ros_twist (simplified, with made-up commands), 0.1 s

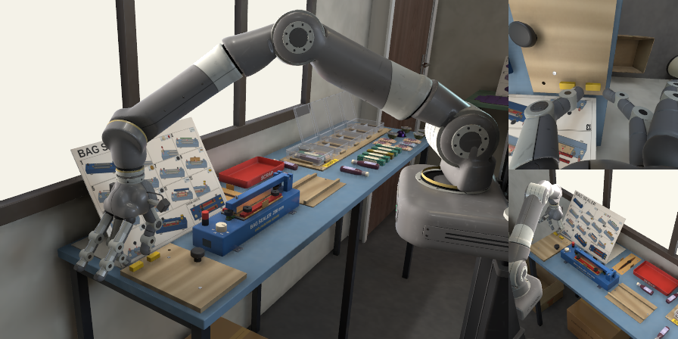R 719 192 45, 0 0 -100, 29 96 0, 34, tips 0 -29 176, 30 123 159, 0 28 179, -30 125 157. Base. Camera 195 1032 595, 27 -90 -34, -96 -29 3

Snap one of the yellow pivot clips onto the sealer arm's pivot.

twist: {linear: {x: 0.002, y: 0.006, z: -0.026}, angular: {x: 0.00, y: 0.00, z: 0.00}}
gripper: {position: 0.034}
thumb: {thumb_x: 0.000, thumb_y: 0.000, thumb_z: 0.000}
index: {index_x: 0.000, index_y: 0.000, index_z: 0.000}
middle: {middle_x: 0.000, middle_y: 0.000, middle_z: 0.000}
ring: {ring_x: 0.000, ring_y: 0.000, ring_z: 0.000}
cmd_vel: {linear: {x: 0.000, y: 0.000}, angular: {z: 0.00}}
